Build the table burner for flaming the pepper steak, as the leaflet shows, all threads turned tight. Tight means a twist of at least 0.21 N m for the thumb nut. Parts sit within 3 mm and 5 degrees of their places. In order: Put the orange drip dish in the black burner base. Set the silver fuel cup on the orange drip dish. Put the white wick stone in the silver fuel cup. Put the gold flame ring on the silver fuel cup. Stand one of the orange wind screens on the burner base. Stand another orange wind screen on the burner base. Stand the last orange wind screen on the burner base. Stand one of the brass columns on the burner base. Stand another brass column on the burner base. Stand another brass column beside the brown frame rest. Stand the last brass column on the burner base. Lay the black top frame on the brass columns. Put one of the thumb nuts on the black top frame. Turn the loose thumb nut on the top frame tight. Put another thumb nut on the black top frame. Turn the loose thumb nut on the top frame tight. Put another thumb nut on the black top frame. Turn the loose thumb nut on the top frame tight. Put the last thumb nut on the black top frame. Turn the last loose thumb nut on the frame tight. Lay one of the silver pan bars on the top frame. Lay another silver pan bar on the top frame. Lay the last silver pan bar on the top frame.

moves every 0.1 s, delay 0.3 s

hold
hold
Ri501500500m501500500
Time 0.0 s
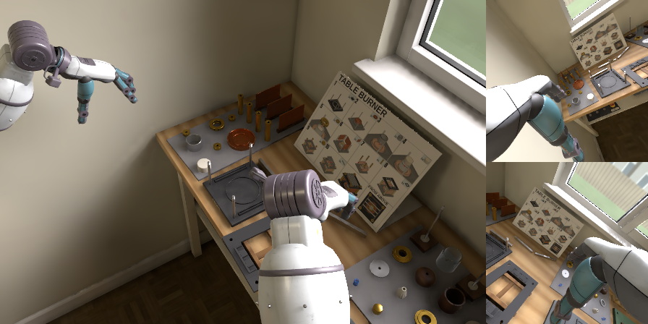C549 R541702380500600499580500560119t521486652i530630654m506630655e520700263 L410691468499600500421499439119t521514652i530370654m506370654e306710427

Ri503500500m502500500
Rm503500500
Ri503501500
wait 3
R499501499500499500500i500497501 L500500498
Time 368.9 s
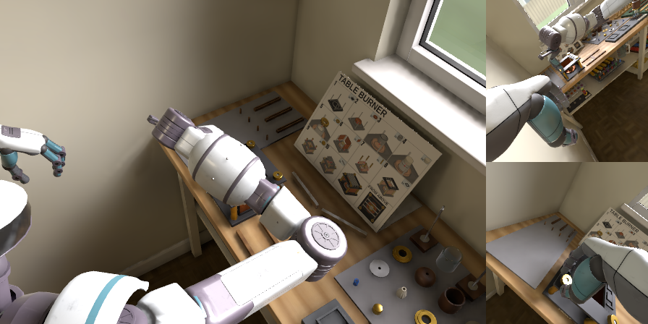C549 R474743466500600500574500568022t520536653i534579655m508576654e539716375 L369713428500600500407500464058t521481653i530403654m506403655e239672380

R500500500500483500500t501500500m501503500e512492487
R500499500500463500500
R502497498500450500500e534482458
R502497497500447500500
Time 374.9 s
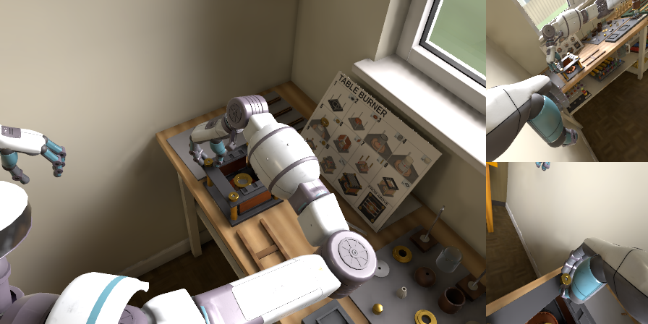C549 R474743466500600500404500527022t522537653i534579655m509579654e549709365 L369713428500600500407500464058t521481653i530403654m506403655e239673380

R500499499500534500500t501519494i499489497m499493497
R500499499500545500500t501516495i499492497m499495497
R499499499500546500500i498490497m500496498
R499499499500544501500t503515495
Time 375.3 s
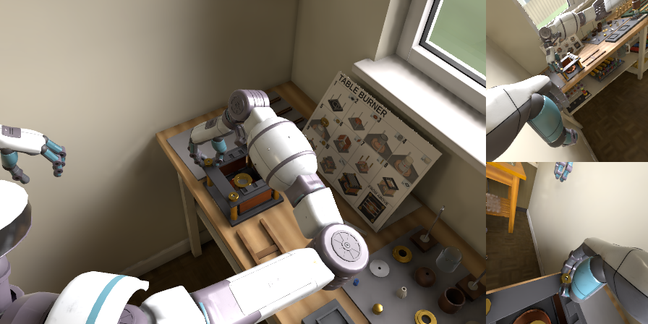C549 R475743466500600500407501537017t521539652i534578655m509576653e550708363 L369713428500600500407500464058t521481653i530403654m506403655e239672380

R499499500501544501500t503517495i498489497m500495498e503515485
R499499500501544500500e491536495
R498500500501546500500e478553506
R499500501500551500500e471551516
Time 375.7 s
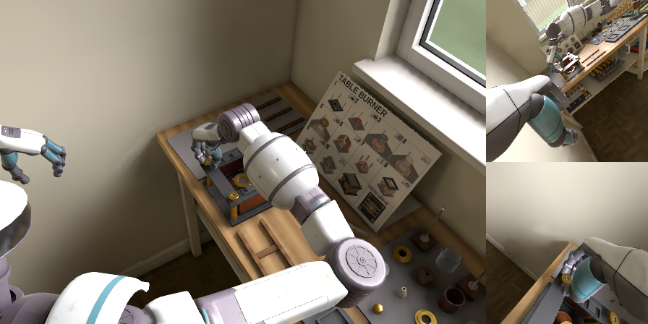C549 R475743466500600499446501584016t521540652i534577654m509576653e554708354 L369713428500600500407500464058t521481653i530403654m506403655e239672380

R499500501500555500500t503512497i498493498m500497499
R499500501499558499500t501503500i500498500m500499500
R499500501499553498500t501500500i500501500m500501500
R499500501499534498500t500500499i500501500
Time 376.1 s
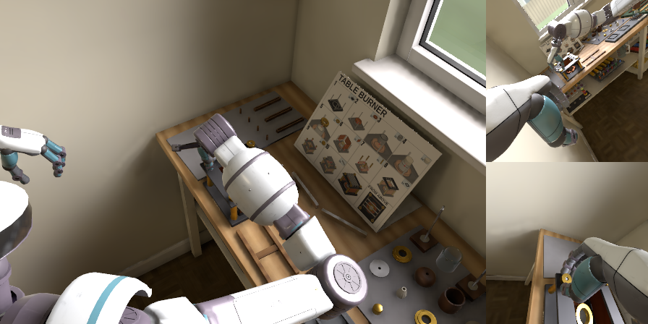C549 R474743466499600500511500599016t520539652i534576654m508576652e545727359 L369713428500600500407500464058t521481653i530403654m506403655e239673380

R499500501499514498500i500502500m500501500
Rt501500500i500502500m500502500
Rt501499500i500503500m500503500
hold
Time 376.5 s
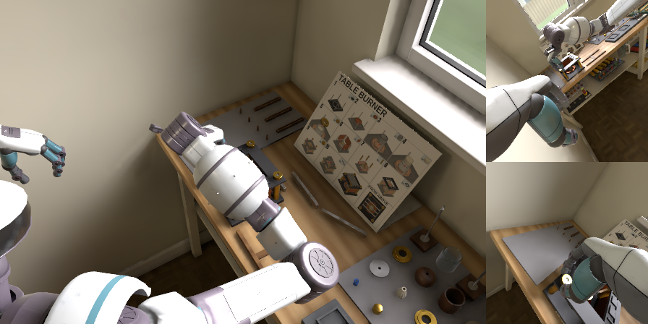C549 R474743466499600501558500582020t519536652i534578655m508577653e536732369 L369713428500600500407500464058t521481653i530403654m506403655e239673380

R500500500500486499500m500501500
R500500500500464500500m500499500
R502498499500448500500i500501500m500499500
R502497498500443501500e532477465
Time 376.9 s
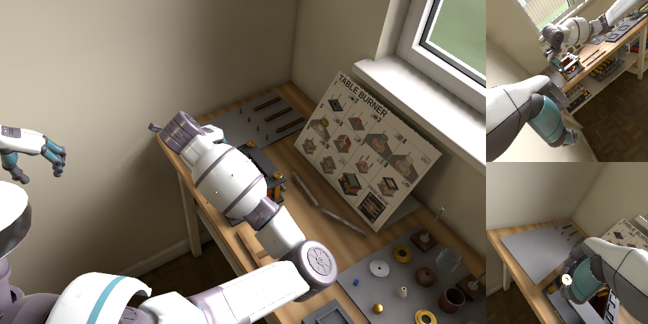C549 R474743466500600500553500585024t520535653i534581655m508580653e536731369 L369713428500600500407500464058t521481653i530403654m506403655e239673380

R502497499501445501500t500501500e528473472
R501498500501448502500m500501501
R501501501500451502500t501499500m500502501
R501501501500452502500i499501500m500503501
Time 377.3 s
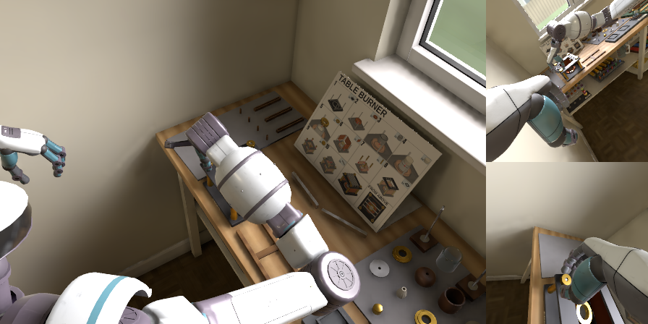C549 R474742466502600499483501599024t520535653i534581655m508579653e548723357 L370712428500600501407500464058t521481653i530403654m506403655e239672380

R501501501500453501500
R500501501500452501500t501503501i499496500m501498501
R500502501499449501500i500495500
R499502501499454501500t500504501i500495500m500496501
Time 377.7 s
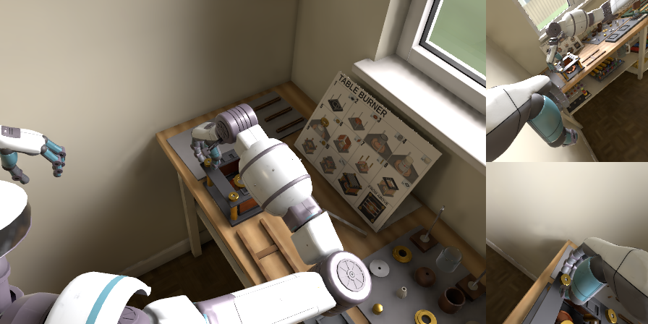C549 R475743466502600500426501567027t521534653i534582655m509581654e549720357 L369713428500600500407500464058t521481653i530403654m506403655e239672380

R499501501499472501500t500501499i500498499m500499499
R500500500499498500500t500506498i499497499m500497499
R501500499499525500500t501512496i499495498m500496497
R500499498500544500500t502517495i499492498m499494497
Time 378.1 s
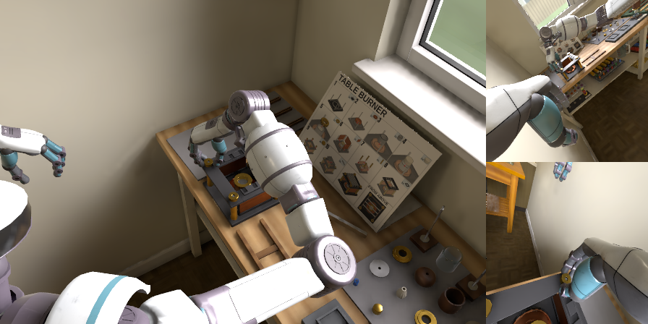C549 R474743466500600501401500516021t521536654i534578655m509578655e542720368 L369713428500600500407500464058t521481653i530403654m506403655e239672380

R500499498500550500500t503520494i499490497m499492497
R499499499501550500500t503521494i498489497m499491497e508512474
R498499499501550501500t504519494m500492497e492533484
R498500499501551501500e486536493
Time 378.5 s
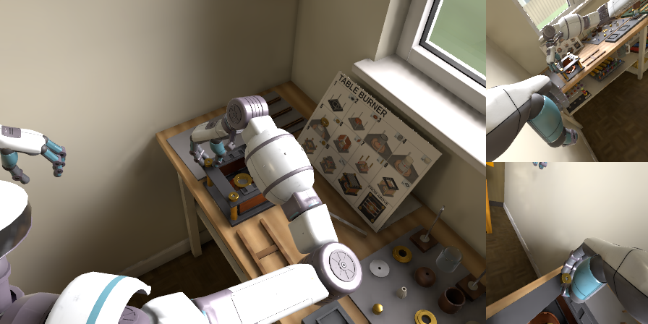C549 R475744466501600499420501560017t520540652i534578654m508577653e548720359 L370713428500600500407500464058t521481653i530403654m506403655e239672380

R498500500500552500500t504518495m500494498
R498499500500554499500t504516495i499491497m500495498
R498500501500556499500t502510497i499494498m500497499
R498500501500558499500t500502500i500499500m500499500
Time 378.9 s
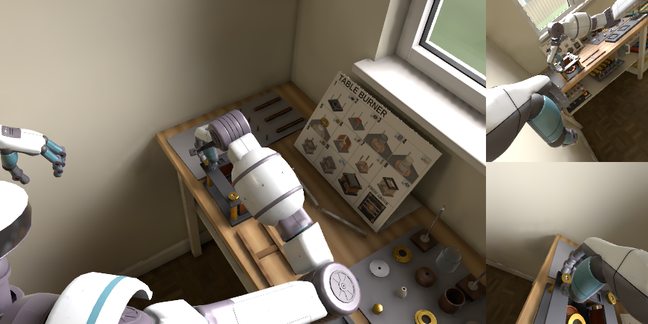C549 R474744465499600499477501597016t520540652i534578654m508575653e544731356 L370713428500600500407500464058t521481653i530403654m506403655e239673380

R498500501500551499500t500500499i499501500m500501500
R498499501500531498500t501500500
R499500501t501500500i500502500m500501500
Rt501500500i500502500m500501500
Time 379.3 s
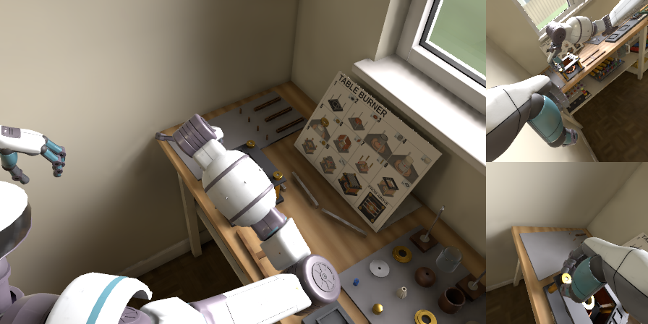C549 R474743466499600500550501587019t519537653i534578655m508576653e533738367 L369713428500600500407500464058t521481653i530403654m506403655e239673380

Rt501499500i500503500m500503500
R500500500500498500500
R500500501500482500500
R501499500500460500500m500501500
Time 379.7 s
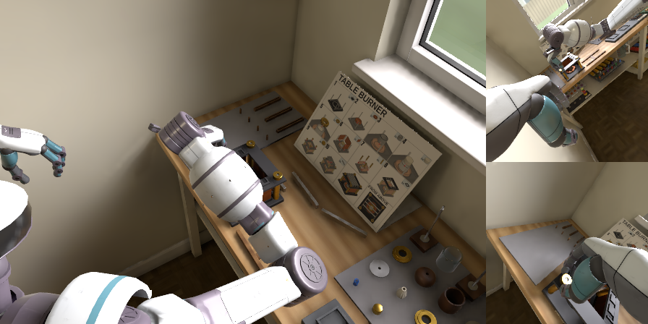C549 R474743466500600500558500582022t520536653i533580654m508578653e530738370 L369713428500600500407500464058t521481653i530403654m506403655e239673380

R502498499500446500500
R502497498500443501500e533479467
R502497500501445502500t499501499e528474476
R501498501501448502500t500499500m500501500
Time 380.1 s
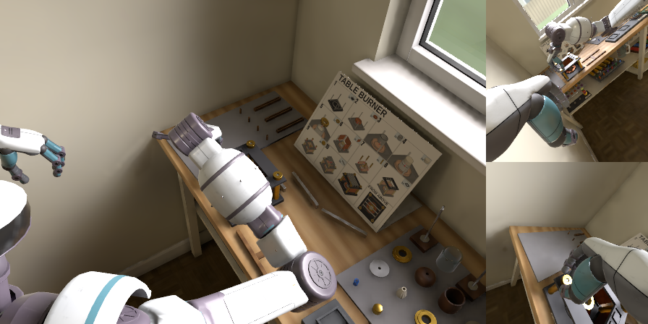C549 R474743466502600499517501599025t521535653i533582654m508579653e539735362 L369713428500600500407500464058t521481653i530403654m506403655e239673380

R501500501501450502500m500502501
R501501501500451501500
R501501501500451501500t501500501i500499500m501501501
R500502501500449501500t501504500i500496500m501497500
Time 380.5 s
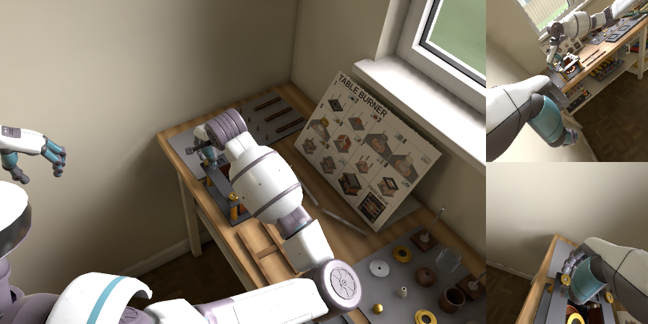C549 R474743466502600500447501585026t520535653i533582654m508580653e546727356 L369713428500600500407500464058t521481653i530403654m506403655e239672380

R500502501499448501500i500492500m500496500
R499501501499461501500t500505500i500501500m500495500
R499500501499480501500t500504500i500502500m500501500
Rt501508498i499496499m500498499
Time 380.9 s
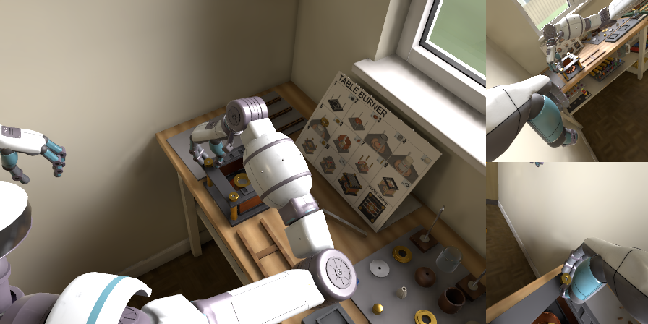C549 R475743466501600501405500532022t521537653i534579655m509579654e542726365 L369713428500600500407500464058t521481653i530403654m506403655e239672380

Rt502519494i499488497m499493497
R500500499500514499500t503529489i498483495m499486494
R499500499499533499500t503529489i498484495
R499500498500547500500t504529489i497483495m500488495
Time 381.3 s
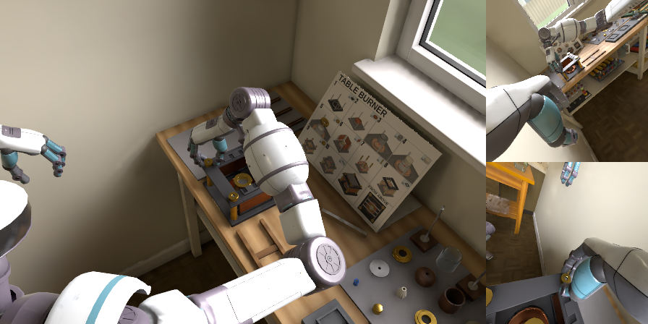C549 R475743466500600500401500515019t521539653i534579655m509578654e539725369 L370713428500600500407500464058t521481653i530403654m506403655e239672380

R499500498501549501500t505529489
R499500499501549501500
R499500500500549500500
R498500500500549500500
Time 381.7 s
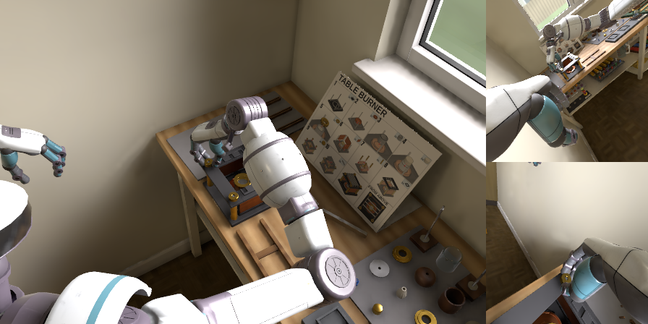C549 R475743466501600499423501563016t519540653i534577655m509575653e545726359 L369713428500600500407500464058t521481653i530403654m506403655e239672380

R498500500501550500500
R498500500501541500500
R499500501501522499500
R499500501500507499500
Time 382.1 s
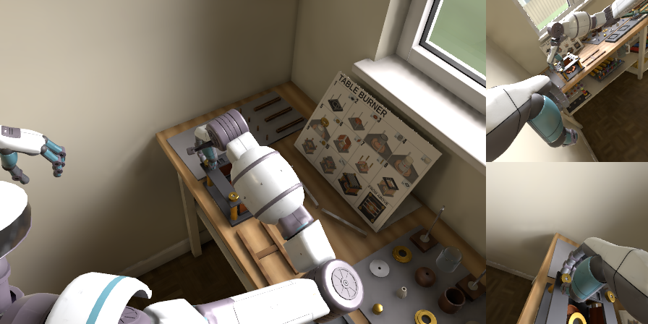C549 R474743465500600499479501598016t519540653i534577655m509575653e546728356 L369713428500600500407500464058t521481653i530403654m506403655e239672380

Rt508529489
hold
R500500501500503500500t506522493i498488496m499492497
R499500501500523500500t502508498i499496499m500497499
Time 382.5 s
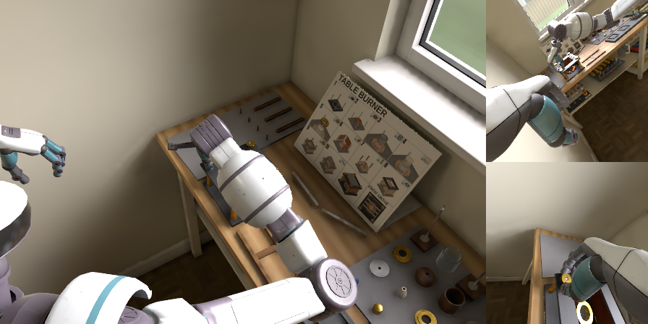C549 R474743465500600500499500600016t519540653i534577655m509575653e544730357 L369713428500600500407500464058t521481653i530403654m506403655e239672380

R499500501500541500500t499500500i499500500m500501500
R498500502500535499500t499499500i499500500
R499500501500516499500i500501500m500501500
Rt501500500i500501500m500501500
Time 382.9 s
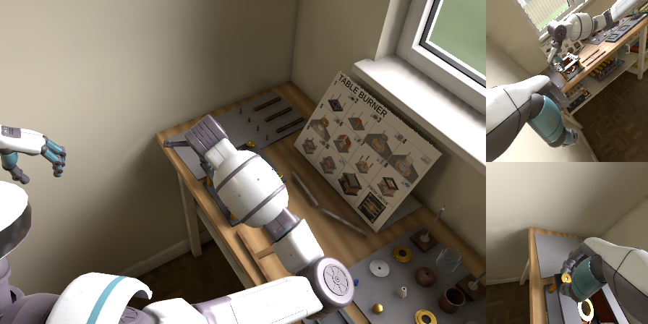C549 R474743465499600500526500597018t519538653i534577655m509576653e540732362 L369713428500600500407500464058t521481653i530403654m506403655e239672380

Rt501499500i500504500m500503500
R500500500t501497499i500505500m500505500
Rt501496499m500505500
R500500501499484500500t500498500m500505500e511492490
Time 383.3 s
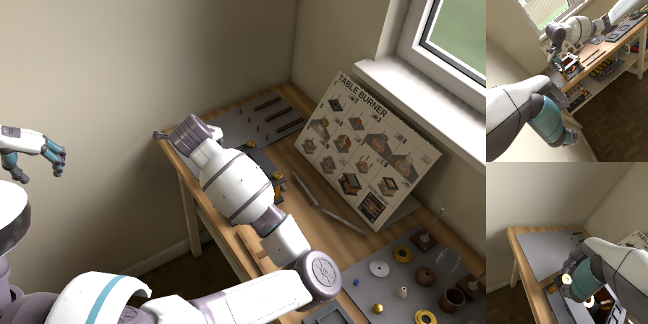C549 R474743466500600500539500592021t519537653i534579655m509578653e537734365 L369713428500600500407500464058t521481653i530403654m506403655e239672380

R500499500499462500500
R503498500500449500500m501503501e529479471
R503499499501448501500m501500501e526476476
R503499501501450501500t502503500i499495499m500500501e521474485
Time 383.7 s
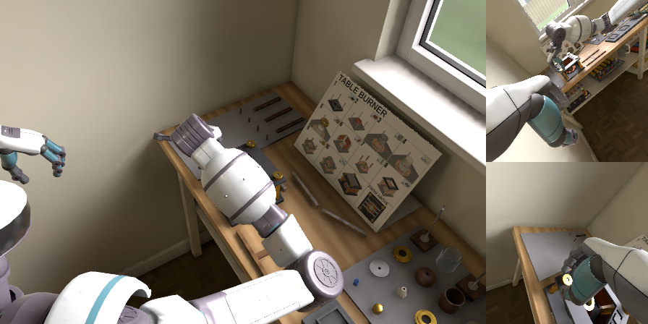C549 R474743466501600499518501598029t519534653i534583655m509583653e541731361 L369713428500600500407500464058t521481653i530403654m506403655e239672380

R501500501501452502500t502505501i499493500m500496501
R501501502500454502500m500493501
R500501501500467502500t501505500i500501500m500490500e499496506
Rt501500499m500494499
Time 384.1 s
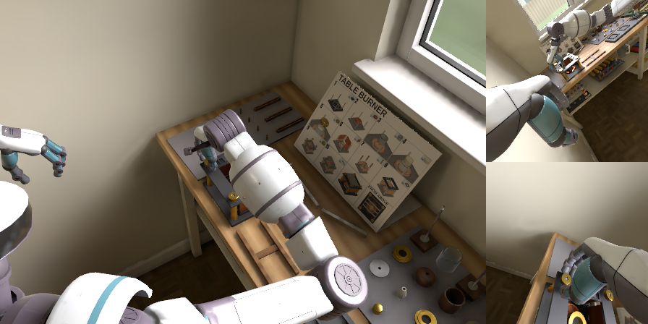C549 R474743466502600500450501587025t520536653i534580655m509583654e549722355 L369713428500600500407500464058t521481653i530403654m506403655e239672380

R501500500500496501500t501512497i499493498m500498498
R500500500500501500500t502523493i499486497m499493496
R500500500500513500500t502525492i499486496m499491495
R499500500500529500500m499491496
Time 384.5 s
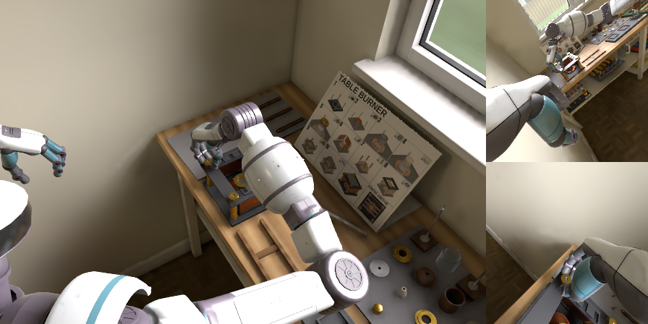C549 R474743466500600500427500569020t522537653i533579655m509577655e549721357 L369713428500600500407500464058t521481653i530403654m506403655e239672380

R499500499500540500500t503525492i497487496
R499499500500542500500t505527490i497486495m500491496
R499499501501530500500t507530489i496485495m500489495
R500499501501514500500t508531488i497484495m499488495
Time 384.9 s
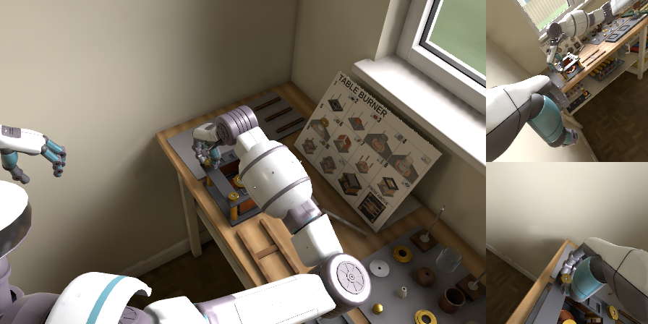C549 R474743465500600499453501588016t518540653i535576654m509576653e550721355 L370713428500600500407500464058t521481653i530403654m506403655e239672380

Rt510531488i497486495
Rt511530489
hold
R500499502500506499500t511527490i496487495m500489496
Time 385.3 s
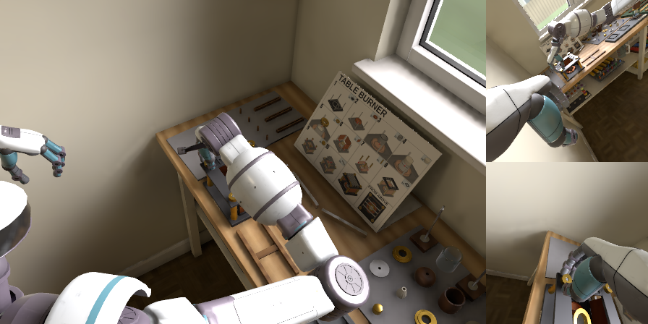C549 R474743465500600500478500598014t516541652i535575654m508576653e549723355 L369713428500600500407500464058t521481653i530403654m506403655e239672380

R500500502499522500500
R500500501499537500500t511526491m500490497
R500500501500545500500m500491496
R500500502500540499500t511526491m500490496
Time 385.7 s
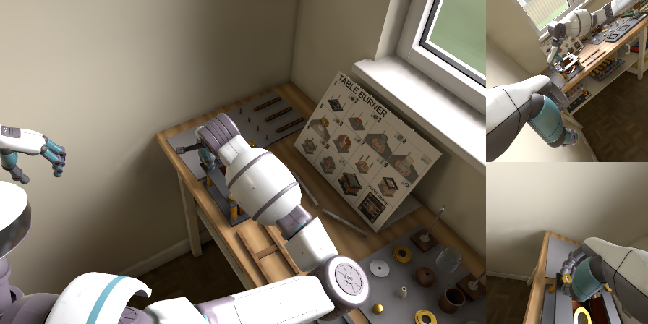C549 R474743465500600500489500599014t517540653i535575654m508576654e548724356 L369713428500600500407500464058t521481653i530403654m506403655e239672380

R501500501500524499500i497488496
hold
hold
Rt513526491m499488495
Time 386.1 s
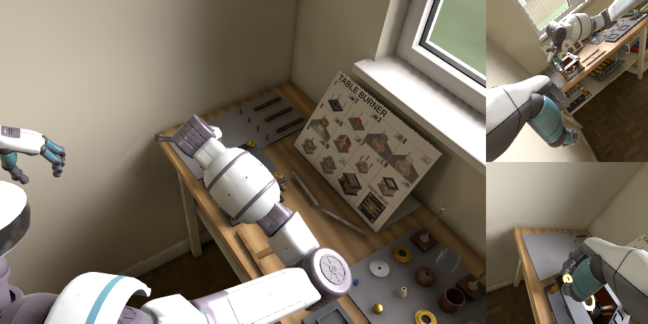C549 R473743466499600501538500592014t516541652i534574654m509577654e541729364 L369713428500600500407500464058t521481653i530403654m506403655e239672380

R502500501499501499500t512522493i497490497m500490496
R502499501t505509498i499496499m500496499
Rt500499500i500501500m501500500e502495501
R503498500m500501500
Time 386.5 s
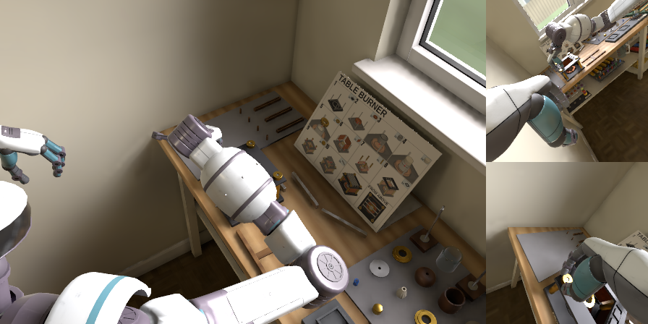C549 R473743466500600501539500592014t516541652i534574654m508577654e540729365 L369713428500600500407500464058t521481653i530403654m506403655e239672380

R503498499500499500500t501500500i500501500
R502499499500483500500t501501500i499500500m500501500
R501499499500462500500t500499500i499501500m500503500
R502499499500451500500t501495499i499505499m500505500
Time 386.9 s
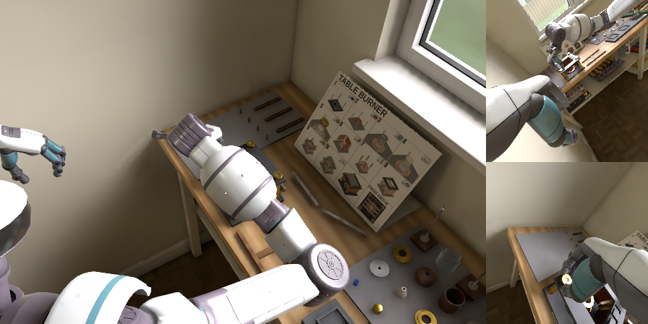C549 R474743466500600500539500592019t516538653i535576655m509579654e541727365 L369713428500600500407500464058t521481653i530403654m506403655e239672380

R503500500500449500500t503495500i499507499e523478477
R502501501500451501500t505501500i499500500m500495500e519473485
R501500501500452501500t504500500i500502500m500491500
R501500501501457502500t502502500m500499500
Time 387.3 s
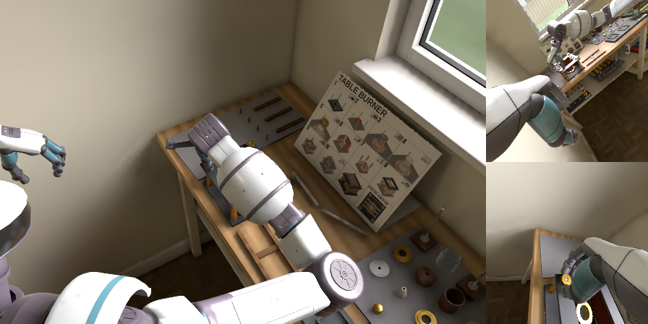C549 R474743465501600499483501599027t517534653i534581654m509583654e549722356 L370713428500600500407500464058t521481653i530403654m506403655e239672380

R501501501501472502500t502513497i499495499m500497498
Rt503525493i499489497m499493495
Rt503530490i498486496m499488495
R499499500t502524492i499489497m499492497
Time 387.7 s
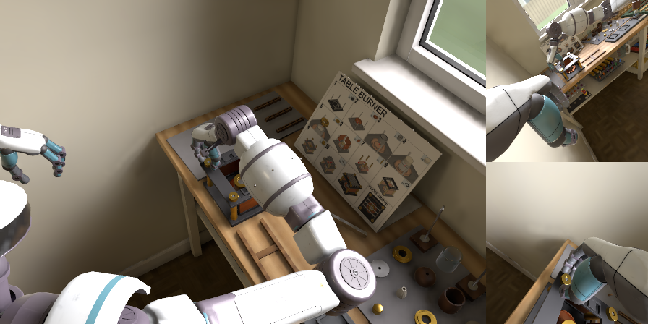C549 R475744466501600500433500575022t521537652i534581654m509579654e551717355 L369713428500600500407500464058t521481653i530403654m506403655e239672380

Rt502526490i498487496m500491496
hold
Rt503528490i498486496m500489496
hold
hold
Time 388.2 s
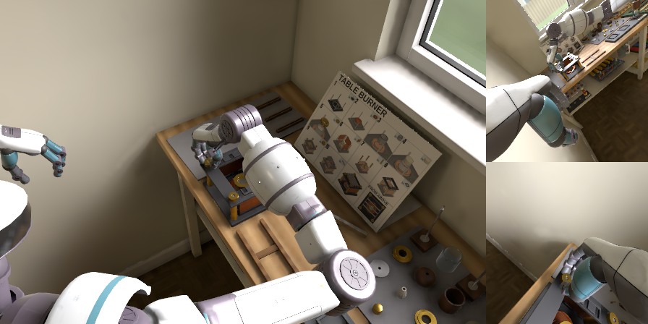C549 R475743466500600500432500574016t522541652i534579654m508576653e551717355 L370713428500600500407500464058t521481653i530403654m506403655e239672380

R498499500499511500500e497510499
R498500500499529500500e488531498
R497500500500544500500e474553501
R498500500500552499500e468553508
R500500501500548499500
R501499501500529499500t513527490m499486494
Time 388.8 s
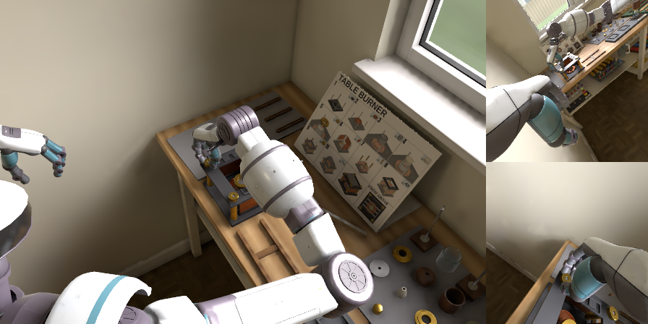C549 R474743465500600499452500588015t518541652i534577654m509576653e546728355 L369713428500600500407500464058t521481653i530403654m506403655e239672380

R500499500501511499500t516527490
hold
Rt517526490i497487495m500490496
R499499501500502500500
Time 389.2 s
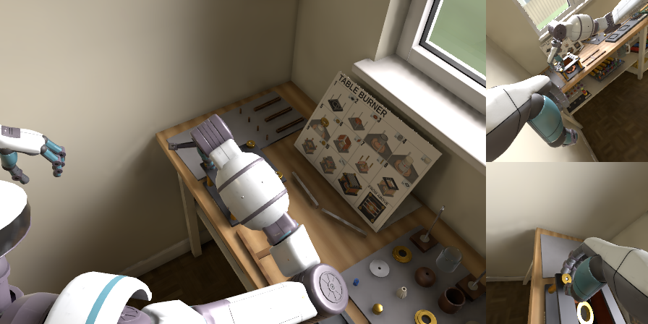C549 R474743465499600500501500600012t512543651i534576654m508575653e540736358 L369713428500600500407500464058t521481653i530403654m506403655e239672380

R499499501499513500500
R498499501499527500500t518526490i496486495
R498499501500526499500
R498499501500514499500
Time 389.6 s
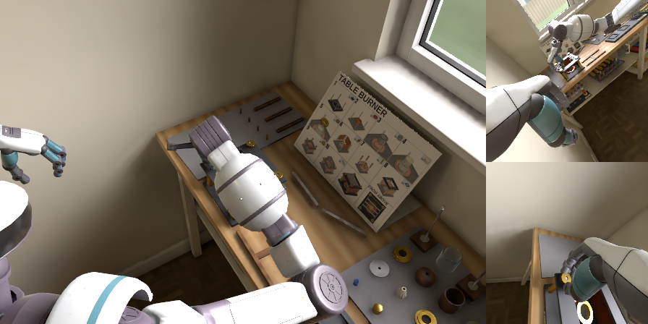C549 R475743465500600500503500600012t513543651i535577654m509574653e539737358 L370713428500600500407500464058t521481653i530403654m506403655e239672380

Rt521527490i496485495
hold
hold
R498499501t522527489m499492496e501496503
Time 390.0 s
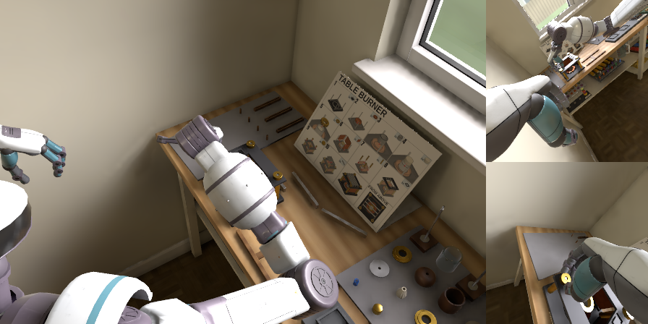C549 R474743465500600500528500596011t512544651i534577654m509574653e536739362 L369713428500600500407500464058t521481653i530403654m506403655e239672380

Re509485503
Rt524527489e516474502
Re518469502
Ri496483494e517468502
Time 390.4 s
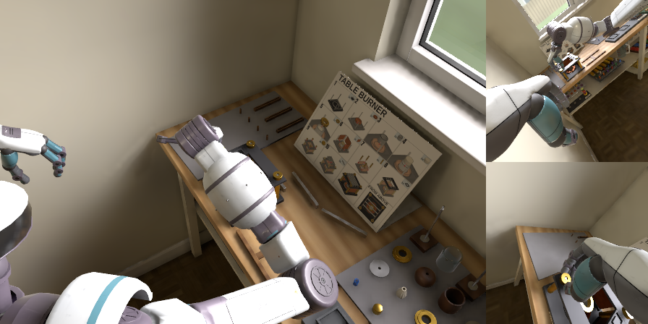C549 R474743465500600500528500596012t513544651i534578654m509574652e537736362 L370713428500600500407500464058t521481653i530403654m506403655e239672380

Re515468502
Re514468502
Re512468503
Re511469503
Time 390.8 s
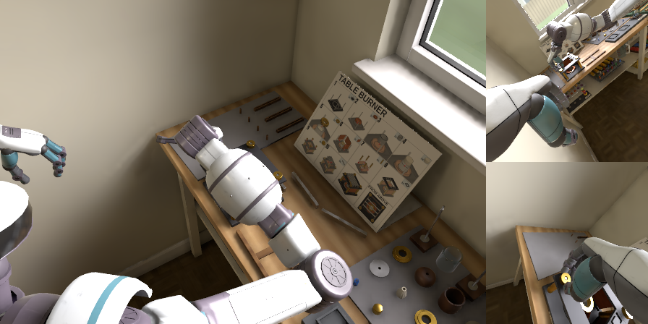C549 R475743465501600500528500596012t514543651i534578654m508573652e544724362 L370713428500600500407500464058t521481653i530403654m506403655e239673380

Re509469504
Rt523528489m500494498e508471503
Re507471503
Re506470504
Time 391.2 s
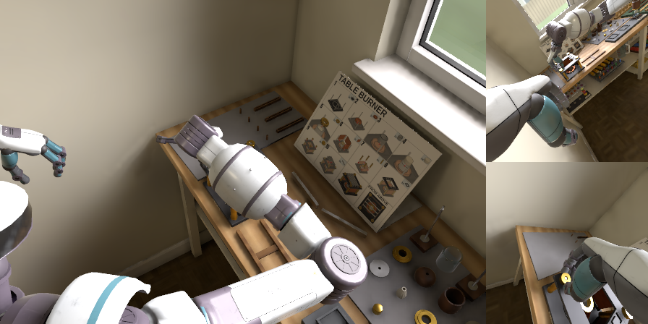C549 R475743465500600500528500596012t514543651i534578654m508573652e549712362 L370713428500600500407500464058t521481653i530403654m506403655e239673380

Re505470504
hold
hold
Rt522527489e499497503
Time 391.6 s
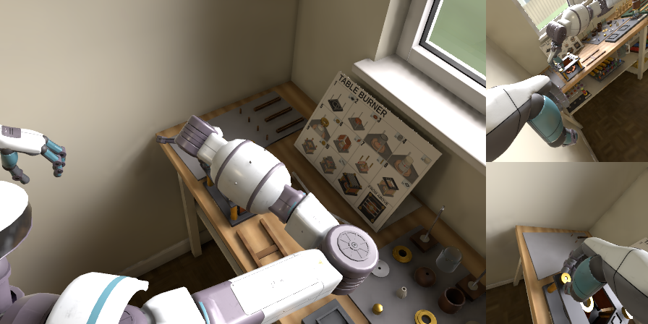C549 R475744465500600500528500596012t514543651i534578654m508573653e552700363 L370713428500600500407500464058t521481653i530403654m506403655e239673380

hold
hold
Rt514520493i497487496m500496498
R498498501t506507499i499496499m500498500
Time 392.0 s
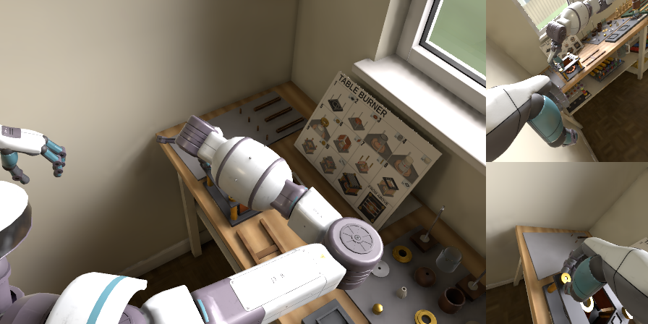C549 R475744465500600500528500596012t514543651i534578654m508573653e553698363 L370713428500600500407500464058t521481653i530403654m506403655e239672380

Rt500499500i500501500m500501500
R498498501
Rt502499500i500501500
Ri500501500m500501500
Rt502498500i500503500m500503500
